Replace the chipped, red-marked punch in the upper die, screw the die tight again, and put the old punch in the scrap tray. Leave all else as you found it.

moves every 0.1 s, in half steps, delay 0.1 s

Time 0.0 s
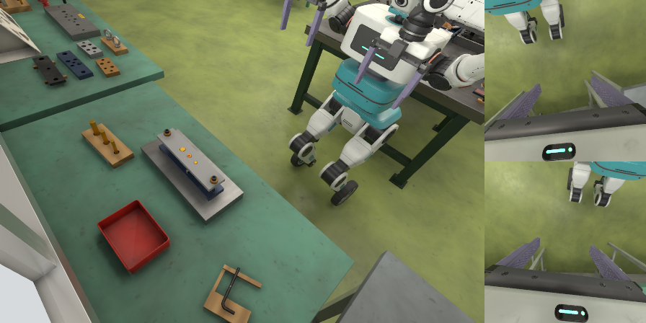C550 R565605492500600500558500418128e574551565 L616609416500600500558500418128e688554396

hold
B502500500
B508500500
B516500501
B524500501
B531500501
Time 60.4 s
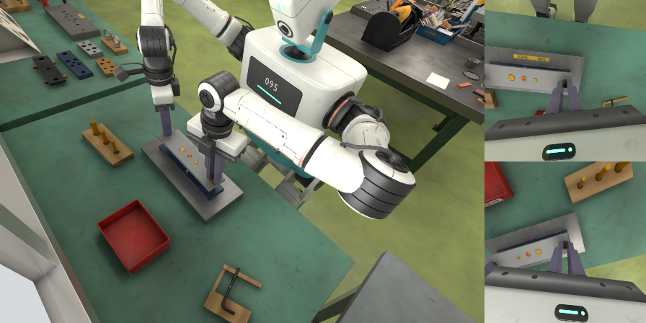C550 R461642393500600501461499592012e451562467 L498642353500600500589500455012e558577308

R499500498498382500500 L500500500500384500500
R499500498498382500500 L500500500500384500500
R499500498500384500500 L500500500500384500500e508472510
R499500498498384500500 L500500500500384500500
R500500498498384500500e489522501 L500500500500382500500
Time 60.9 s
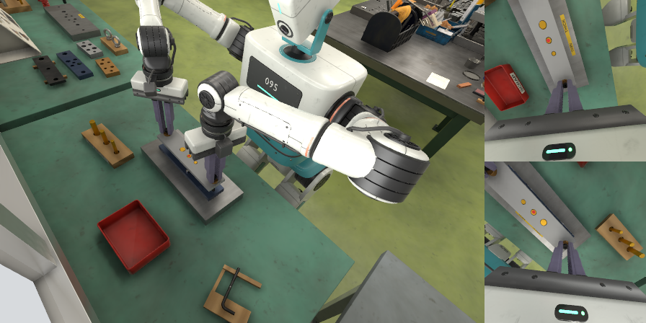C550 R461642393500600501400500505012e446569467 L498642353500600500580500561012e559570310

R500500498500384500500 L500500500500382500500
R500500498500382500500 L500500500500384500500e508468518
R500500498500382500500 L500500500500384500500
R500500498498384500500e494516499 L500500500498384500500
R500500498500384500500 L500500500500384500500
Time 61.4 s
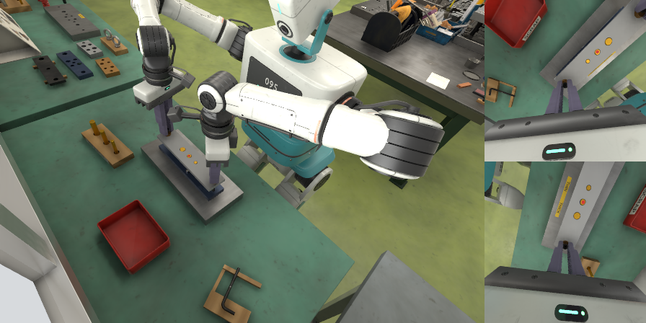C550 R461642393500600500452500412012e443576466 L498642353500600500480500598012e561562314

R500500498500382500500 L500500500500384500500e508464525
R500500498500382500500 L500500500500384500500
R500500500500384500500 L500500500498384500500
R500500500500384500500e497514497 L500498500500384500500
R502500500500384500500 L500498500500382500500
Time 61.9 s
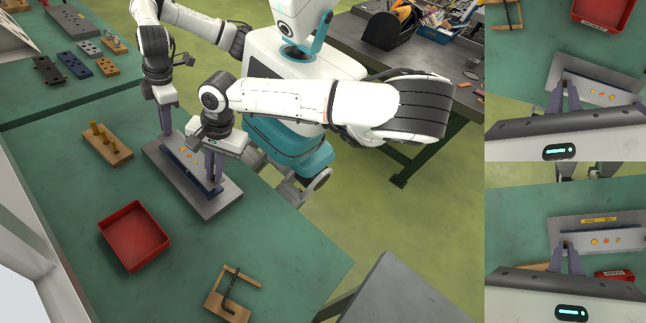C550 R461642393500600500558500419012e441582466 L498642353500600500403500525012e563553321

R502498500500390500510 L500498500500390500510e504464542
R500500500500426500500 L500500500498428500500
R500500500500474500540 L500500500498474500540
R500500500500536500540 L500500500500534500540
R500498500500588500530e506480501 L500500500500582500538
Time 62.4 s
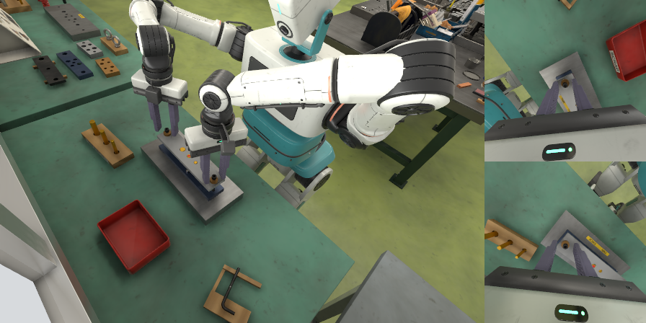C550 R461642393500600500594500467053e441585465 L498642353500600500407500464045e564546330

R500498498500608500500 L500498500500602500500
R500498498500612500500 L500498500500606500500
R502498500500612500500 L500500500500606500500
R502498500500612500500e508478502 L500500500500606500500
R500498500500612500500 L500498500500606500500
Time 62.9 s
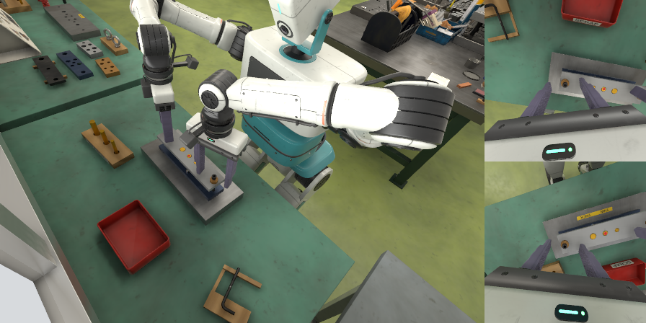C550 R461641393500600500521500402072e442580466 L498641353500600500418500557073e563554320

R500498498500612500500 L500498500500606500500
R500498498500612498500e508480502 L500498500500606500500e494526484
R500498500498604500500 L500498500500606500500
R500498500498564500500 L500498502500604500500
R500500500500522500500 L500500502500604498500
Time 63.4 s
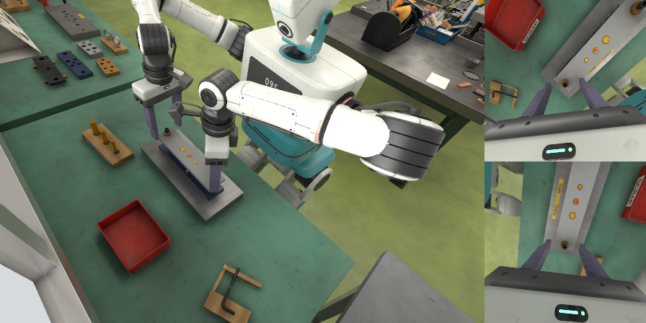C550 R461640393500600500429500430072e444574466 L498641353500600500505500600073e562562314

L498500500500606498500e493522488
L500500500500598500500
L500500500500560500500
L500500500500520500500
hold
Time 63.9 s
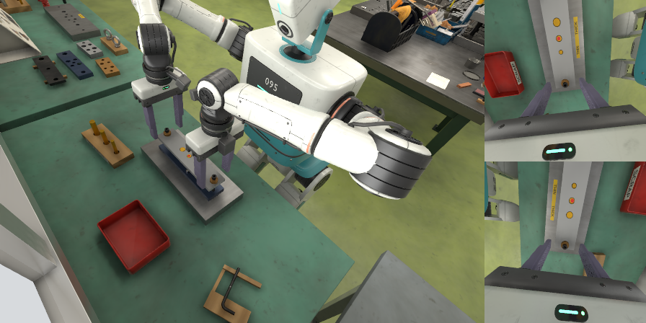C550 R461641393500600500426500433072e444574466 L498641353500600500574500568073e560569311

L500500500500500500500
hold
hold
R500528500 L500528500
R500556500 L500556500
R500568500 L500568500
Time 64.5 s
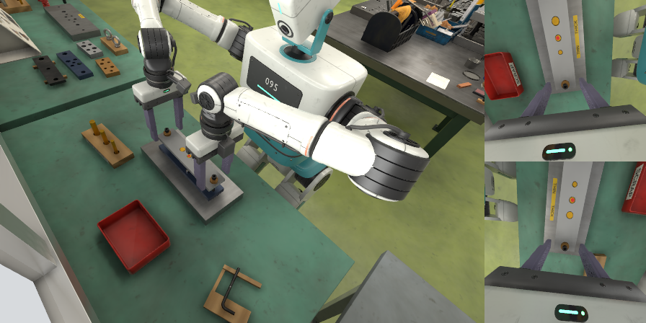C550 R461645393500600500426500433072e444575466 L498645353500600500574500567073e559570311

R500564500e493520496 L500564500
R502550500 L502550500
R500532500500500500460 L500532500500500500460
R500516500500500500460 L500516500500500500460
R500508500500500500460 L500506500500500500460
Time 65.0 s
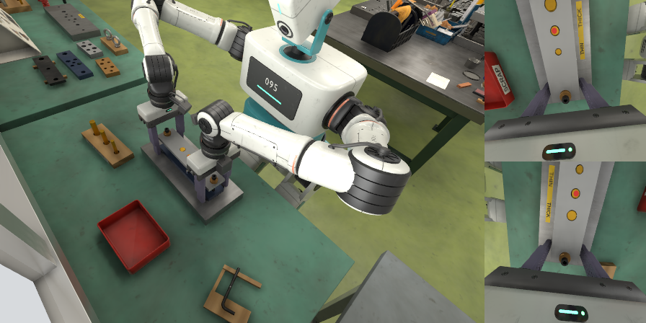C550 R461658393500600500426500433072e442580465 L498658353501600500574500567073e556576309

L500502500500500502460
L500500500500500500490
R500498500500500500460 L500500500500500500490
R500498500500500500490 L500500500500500500490
R500498500500500500490
R500498500500500500490
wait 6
R500490500 L500494500
R500484500 L500486500e506488501
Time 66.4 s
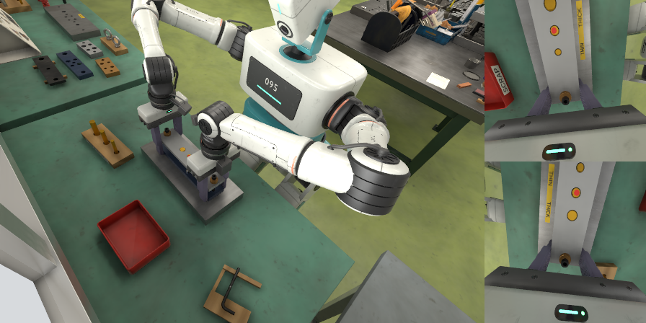C550 R461659393500600500426500433056e442581465 L498659353500600500574500567056e556577309

R500478500 L500480500e505486503
R500474500 L500474500e505486503
R500478500 L500480500
R500486500
L500484500
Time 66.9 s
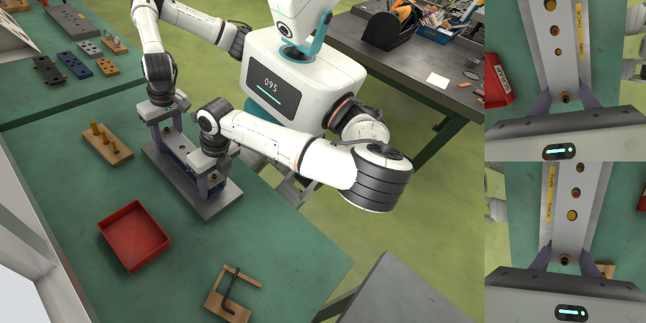C550 R461656393500600501426501433056e442580465 L497656353501600500574499567056e557575309

R502482500
hold
hold
hold
R502480500 L500480500
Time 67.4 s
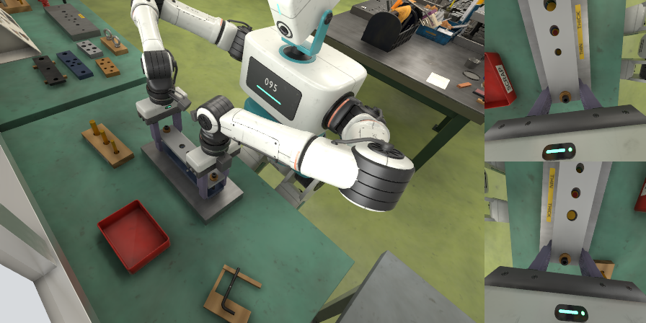C550 R461655393500600501426501433056e442579465 L497655353501600500574499567056e557574309

R502470500 L500470500
R500464500 L500464500
R500462500 L500464500
R502458500 L500458500
R504450501 L502450500
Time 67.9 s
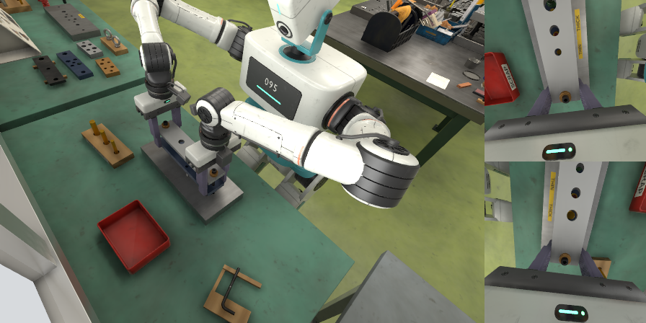C550 R461650393500600501426501433056e443577465 L497650353501600500574499567056e558572310

R503438503 L503438503
R507430504 L507430506
R529438518e513470516 L527438517
R552456532e513472524 L550456531
R567476544e510482527 L567478544e533478500
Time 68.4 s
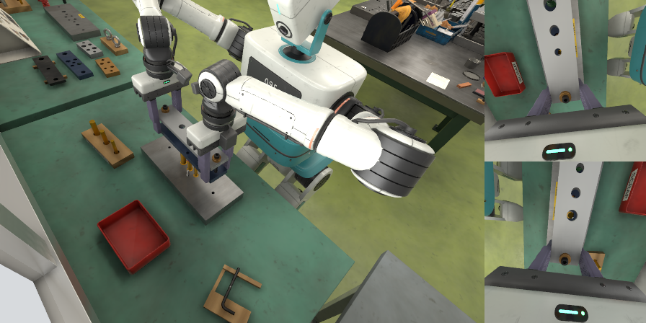C550 R463636394500600500426500433056e445572467 L500636354501600500574500567056e561567311

R574492550e508488527 L574492550e533480500
R576502550e507488522 L576502550e529484499
R573508547e506490516 L573508547e523488500
R555530537e500500506 L557532537e509498498
R535552523e495510497 L535554523e493510494
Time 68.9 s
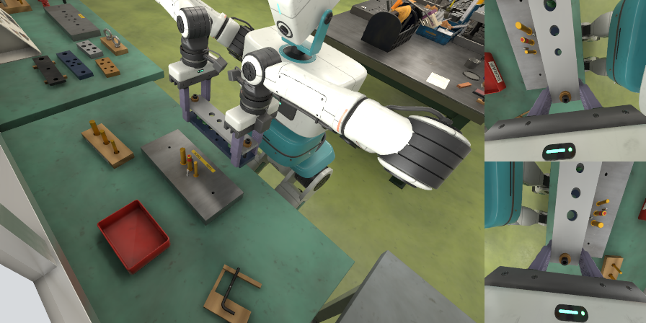C550 R483636407500600500426499433056e447568473 L519635367500600499574501567056e569562311

R518568511500498498500e489520487 L518568511e481518493
R507572504e486526482 L507572504e476522496
R502568500e486528480 L501570502e472526495
R500562500e488526481 L500564500e474526497
R500546500e491520485 L500548500e480520499
